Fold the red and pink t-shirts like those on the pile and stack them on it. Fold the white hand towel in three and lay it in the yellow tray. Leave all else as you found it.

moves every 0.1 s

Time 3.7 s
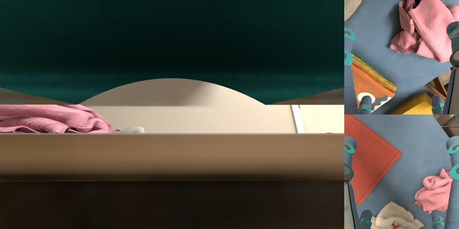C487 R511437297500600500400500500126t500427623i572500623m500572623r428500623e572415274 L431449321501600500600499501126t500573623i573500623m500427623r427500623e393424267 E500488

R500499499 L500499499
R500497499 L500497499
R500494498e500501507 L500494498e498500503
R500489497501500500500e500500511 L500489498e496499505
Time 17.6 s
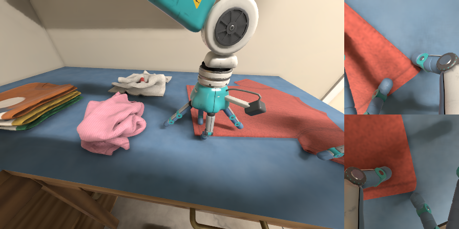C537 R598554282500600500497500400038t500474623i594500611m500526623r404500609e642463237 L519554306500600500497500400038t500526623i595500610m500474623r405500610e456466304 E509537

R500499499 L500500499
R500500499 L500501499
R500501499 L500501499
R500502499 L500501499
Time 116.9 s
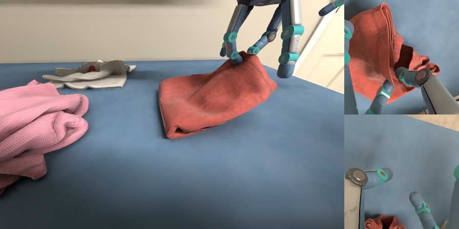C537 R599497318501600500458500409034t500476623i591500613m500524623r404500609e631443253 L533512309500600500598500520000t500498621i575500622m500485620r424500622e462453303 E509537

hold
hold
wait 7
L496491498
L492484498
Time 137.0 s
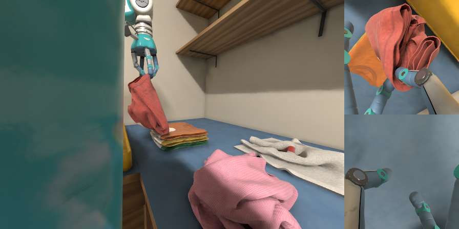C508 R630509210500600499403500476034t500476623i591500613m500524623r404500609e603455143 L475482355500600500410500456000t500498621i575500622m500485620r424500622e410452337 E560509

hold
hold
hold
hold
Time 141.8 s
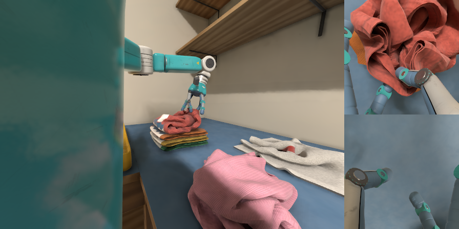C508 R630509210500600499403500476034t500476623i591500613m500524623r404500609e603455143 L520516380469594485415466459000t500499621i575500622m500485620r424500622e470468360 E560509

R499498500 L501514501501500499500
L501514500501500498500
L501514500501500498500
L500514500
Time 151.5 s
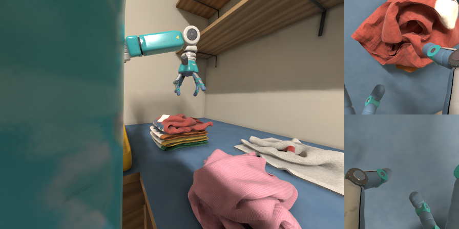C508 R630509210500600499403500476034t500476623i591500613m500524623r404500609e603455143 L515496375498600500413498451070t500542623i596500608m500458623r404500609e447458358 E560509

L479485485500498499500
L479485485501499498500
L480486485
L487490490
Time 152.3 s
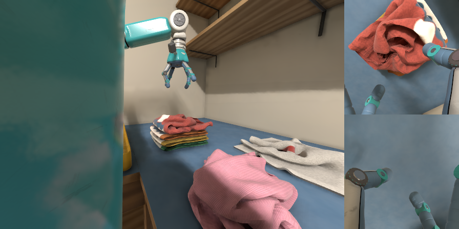C508 R630509210500600499403500476034t500476623i591500613m500524623r404500609e603455143 L504489367500600501414500449070t500542623i596500608m500458623r404500609e436455354 E560509

L504512508500495500500t500488500m500512500
L505515510500494500500t500488500m500512500
L505515509499494500500t500497499i500500501m500505499
L505515508500494499500t500488496i497500503m500518494r502500502
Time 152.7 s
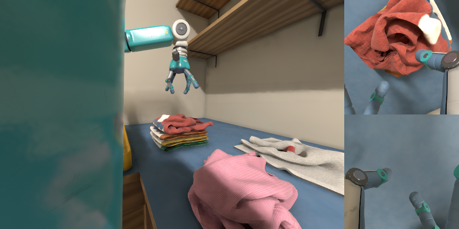C508 R630509210500600499403500476034t500476623i591500613m500524623r404500609e603455143 L506495371500600500418500442049t500531623i597500608m500468623r404500609e438456355 E560509

L504515508500494499500t500497499i499500501m500504499r501500500
L503514507500495500500t500487496i498500502m500517494r502500501
L503513506500495500500t500503502i502500498m500495503r499500499
L503513505500494500500t500496500i501500499m500507499r498500499
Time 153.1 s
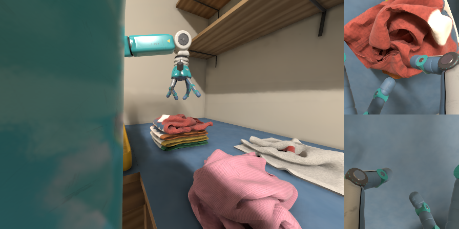C508 R630509210500600499403500476034t500476623i591500613m500524623r404500609e603455143 L508501373500600500423500437030t500523620i594500611m500480619r407500612e439458356 E560509

L502514505500494500500t500506503i502500498m500491504r497500497
L501514504500494500500i503500497r497500497
L501513503500494500500
L501512503
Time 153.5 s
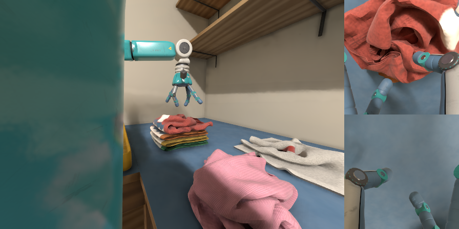C508 R630509210500600499403500476034t500476623i591500613m500524623r404500609e603455143 L509508376500600500429500429041t500528623i594500611m500473623r405500609e440460357 E560509

L501513502t500501500i502500498
L501513502
L500512501
L500512501e500499500
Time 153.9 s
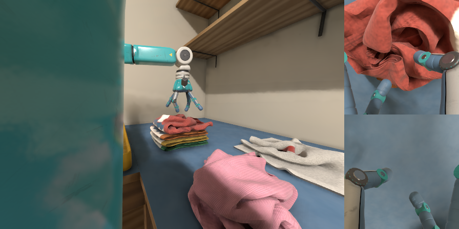C508 R630509210500600499403500476034t500476623i591500613m500524623r404500609e603455143 L510514377500600500430500429043t500528623i593500611m500472623r404500608e441461357 E560509

L500511500
L500505500i502500498
hold
L499499500
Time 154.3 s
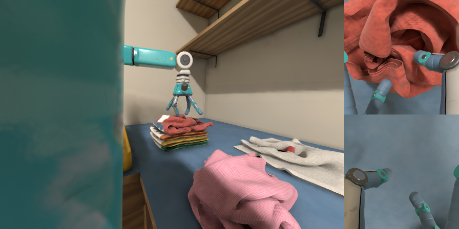C508 R630509210500600499403500476034t500476623i591500613m500524623r404500609e603455143 L510518377500600500430500429044t500529623i592500612m500472623r404500608e441461357 E560509

Li502500498
hold
L499502499i502500498
L499505499i505500496
L499509500
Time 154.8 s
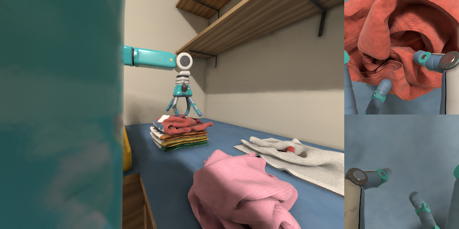C508 R630509210500600499403500476034t500476623i591500613m500524623r404500609e603455143 L510519377500600500430500429044t500529623i592500613m500472623r404500608e441462357 E560509

L499512500
L499514499
L498514499
L499511499500499499500
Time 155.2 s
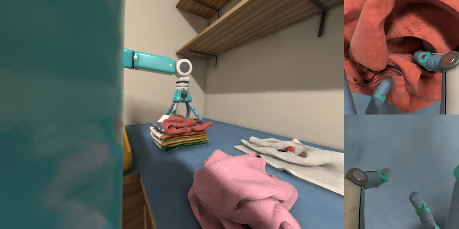C508 R630509210500600499403500476034t500476623i591500613m500524623r404500609e603455143 L509525377500600500430500429044t500529623i596500609m500472623r404500608e441463358 E560509

L499507499
hold
L499501500
hold
hold
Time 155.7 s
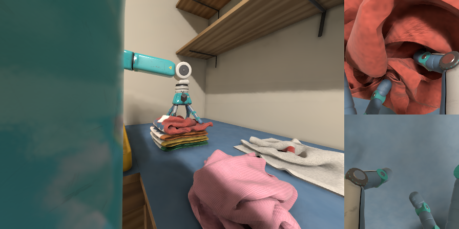C508 R630509210500600499403500476034t500476623i591500613m500524623r404500609e603455143 L509527377501600500431501428043t500528623i596500609m500472623r404500608e441463358 E560509

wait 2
Lm500499500
hold
Lt500498500m500501501
Lt500495500m500503501
hold
Lt500495500m500505500
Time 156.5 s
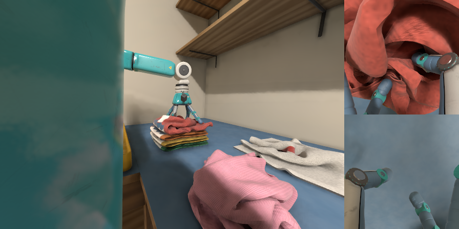C508 R630509210500600499403500476034t500476623i591500613m500524623r404500609e603455143 L509527377501600500431501428039t500526623i596500609m500473623r404500608e441463358 E560509

Lt500495500m500505500
Lm500505500
Lt500495500m500505500
Lt500495500m500506500
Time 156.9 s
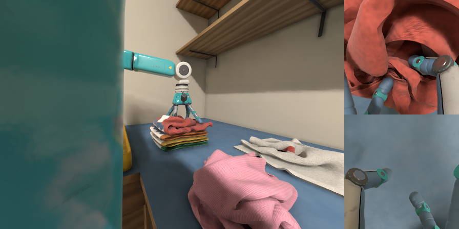C508 R630509210500600499403500476034t500476623i591500613m500524623r404500609e603455143 L509527377501600500431501428031t500520623i596500609m500475624r404500608e441463358 E560509

Lt500495500
L498500499500500501500t500495500m500502499
Lt500495500
Lt500495500
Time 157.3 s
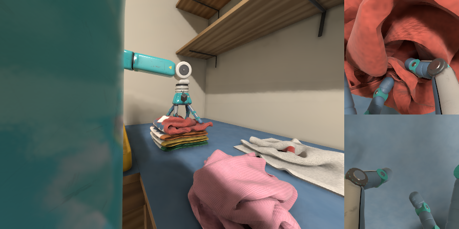C508 R630509210500600499403500476034t500476623i591500613m500524623r404500609e603455143 L509527377501600501431501428025t500514623i596500609m500476624r404500608e441463358 E560509

Lt500495500
Lt500495500m500501500
Lt500495500
Lt500495500m500501500
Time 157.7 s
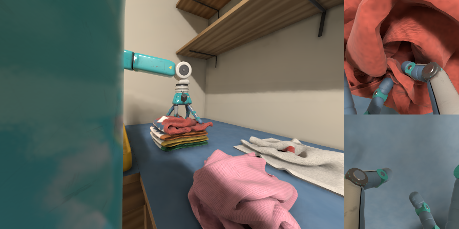C508 R630509210500600499403500476034t500476623i591500613m500524623r404500609e603455143 L509527377501600501431501428019t500508623i596500609m500475623r404500608e441463358 E560509

Lt500495500
Lt500494500
Lt500494500
Lt500496498m500506498
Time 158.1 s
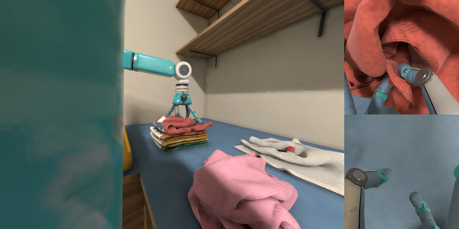C508 R630509210500600499403500476034t500476623i591500613m500524623r404500609e603455143 L509527377501600501431501428014t500502624i596500609m500475624r404500608e441463358 E560509

Lt500486490i499500501m500523490r503500503
Lt500478481i496500503m500535479r505500504
Lt500478480i493500505m500536475r505500504
Lm500534476r505500504
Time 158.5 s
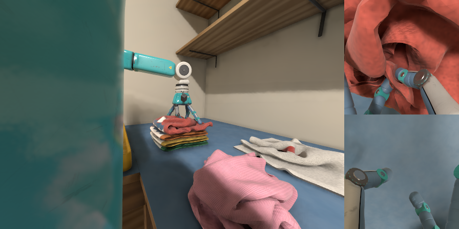C508 R630509210500600499403500476034t500476623i591500613m500524623r404500609e603455143 L509527377500600500431501428003t500497621i593500611m500481621r407500611e441463358 E560509

Li495500504r505500504
Li494500504r505500504
Lr506500504
Li494500504r506500504
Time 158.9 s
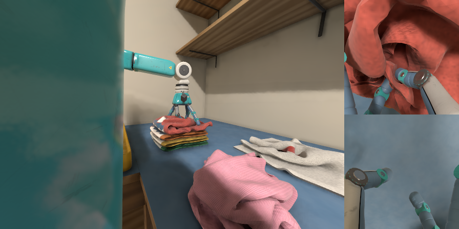C508 R630509210500600499403500476034t500476623i591500613m500524623r404500609e603455143 L509527377500600500431500428003t500497620i585500617m500481621r413500616e441463358 E560509

Li494500503r506500504
Li494500503r505500503
hold
Li495500502r501500501
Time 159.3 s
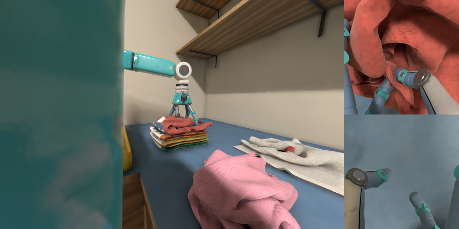C508 R630509210500600499403500476034t500476623i591500613m500524623r404500609e603455143 L509527377500600500431500428003t500497620i579500620m500481621r420500620e441463358 E560509

Lr501500501
Lr501500500
Lr497500498
Lr497500498
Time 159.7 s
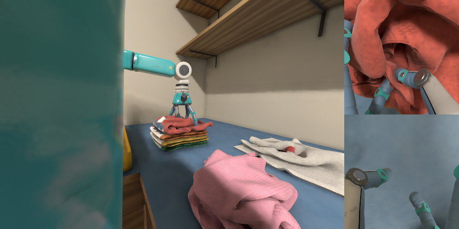C508 R630509210500600499403500476034t500476623i591500613m500524623r404500609e603455143 L509527377500600500431500428003t500497620i575500622m500481621r419500620e441463358 E560509

Lr500500499
Lr501500501
Lr502500501
Lr503500501
Lr500500499
Lr501500500
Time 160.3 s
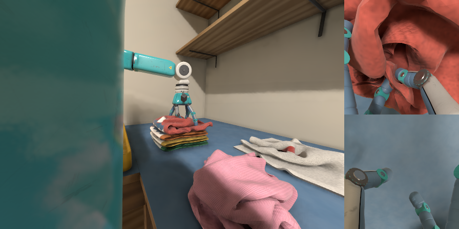C508 R630509210500600499403500476034t500476623i591500613m500524623r404500609e603455143 L509527377500600500431500428003t500497620i575500622m500481621r420500620e441463358 E560509

Lr503500502
Lr505500502
Lr504500502
hold
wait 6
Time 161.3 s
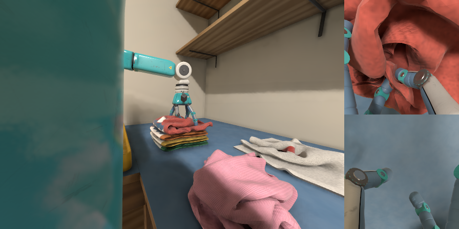C508 R630509210500600499403500476034t500476623i591500613m500524623r404500609e603455143 L509527377500600500431500428003t500497620i575500622m500481621r424500622e441463358 E560509

hold
L500495501500499500500
L500490502500498500500
L501488502500497500500
L502488503500497500500
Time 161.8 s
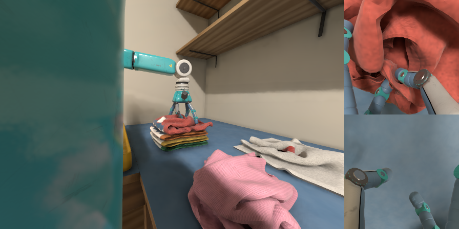C508 R630509210500600499403500476034t500476623i591500613m500524623r404500609e603455143 L509525378500600500433500426003t500497620i575500622m500481621r424500622e441463358 E560509

L502489504500497500500
L502490505500497500500
L502492505500494500500
L502493506500490500500
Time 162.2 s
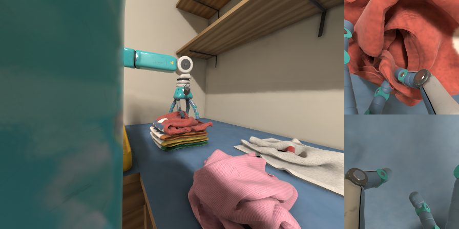C508 R630509210500600499403500476034t500476623i591500613m500524623r404500609e603455143 L511521380500600500437500422003t500497620i575500622m500481621r425500622e443463358 E560509

L503494506500488500500
L504495507500488500500
L504495508500488500500
L504495509500488500500
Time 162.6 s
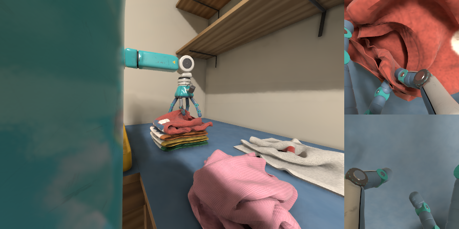C508 R630509210500600499403500476034t500476623i591500613m500524623r404500609e603455143 L512519383500600500452500412003t500497620i575500622m500481621r425500622e445463358 E560509

L504495509500488500500
L504496509500488500500
L504497509501487500500
L504498508501488500500
